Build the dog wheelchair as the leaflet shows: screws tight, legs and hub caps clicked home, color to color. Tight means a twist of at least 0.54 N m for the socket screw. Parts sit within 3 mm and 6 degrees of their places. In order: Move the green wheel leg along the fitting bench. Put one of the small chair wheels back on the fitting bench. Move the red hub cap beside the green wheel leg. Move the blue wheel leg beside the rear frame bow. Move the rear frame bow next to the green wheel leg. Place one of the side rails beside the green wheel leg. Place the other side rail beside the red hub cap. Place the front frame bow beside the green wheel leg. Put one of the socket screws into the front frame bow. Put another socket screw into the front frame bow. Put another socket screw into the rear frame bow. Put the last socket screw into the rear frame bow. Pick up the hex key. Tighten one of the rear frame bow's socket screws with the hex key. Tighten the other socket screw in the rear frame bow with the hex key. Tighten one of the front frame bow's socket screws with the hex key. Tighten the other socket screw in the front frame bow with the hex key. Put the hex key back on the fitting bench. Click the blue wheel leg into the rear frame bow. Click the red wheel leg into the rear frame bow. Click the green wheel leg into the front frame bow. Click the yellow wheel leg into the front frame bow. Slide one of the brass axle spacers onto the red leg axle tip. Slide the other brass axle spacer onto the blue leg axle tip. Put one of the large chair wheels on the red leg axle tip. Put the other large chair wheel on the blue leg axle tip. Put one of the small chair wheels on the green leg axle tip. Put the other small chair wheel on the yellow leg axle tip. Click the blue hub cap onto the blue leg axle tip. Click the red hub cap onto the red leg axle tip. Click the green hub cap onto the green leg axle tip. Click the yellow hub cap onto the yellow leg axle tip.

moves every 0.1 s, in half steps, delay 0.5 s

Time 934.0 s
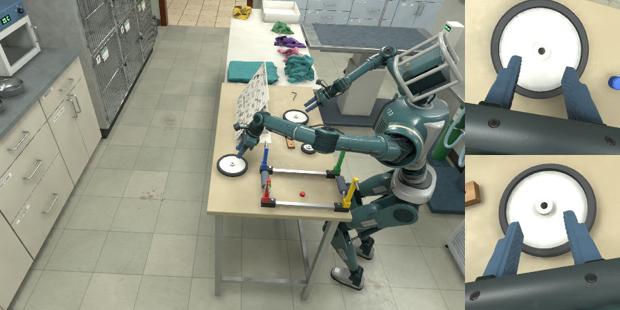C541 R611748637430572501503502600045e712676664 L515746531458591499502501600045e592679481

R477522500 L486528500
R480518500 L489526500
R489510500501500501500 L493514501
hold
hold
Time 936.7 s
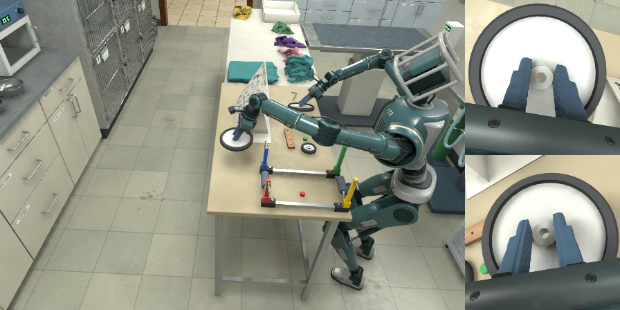C541 R605740639429565475508543590024e716684666 L513714533462592507502493600024e594669484

R522492514450524506500 L587492544561502463500
R525492514450528506500 L589490542561502463500
R525494517450530506500 L587488541563502461500
R525494520455530508500 L584488538561502463500
R525494520462530507500 L579488535557500464500
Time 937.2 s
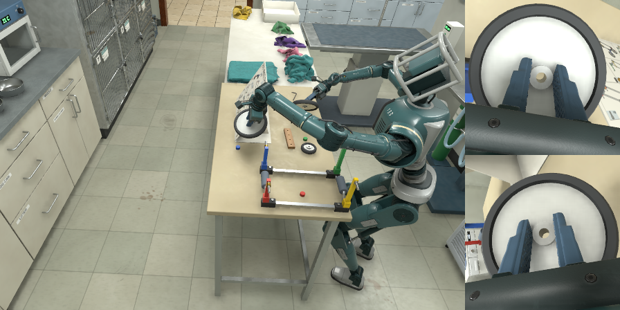C541 R611739641422544457516582554024e728699667 L530704543485587547495452588024e596672469

R522494517467528507500 L572488531551500467500
R518496513474520505500 L559490523541500474500
R513500510483514503500 L544494516527500482500
R506498506 L523498509513502490500
L508500503
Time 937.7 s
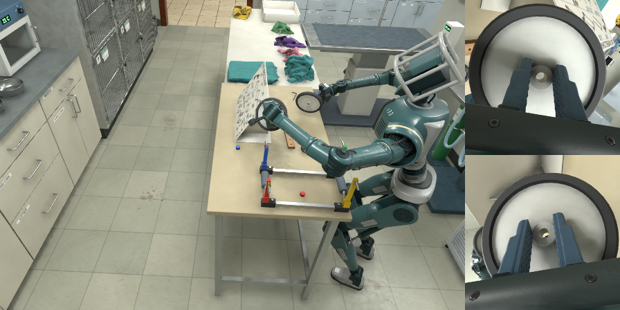C541 R617737646409521466519598509024e742708664 L553702554510549587473417550024e601686452

R500498500499500501500 L500500500501500499500
hold
hold
hold
hold
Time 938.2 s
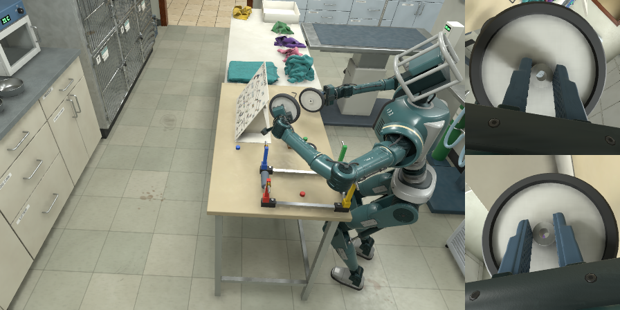C541 R621736649404514476517598490024e747712662 L565700559516522596459413527024e603692448

hold
R500498497
hold
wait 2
B496500503
B484498512
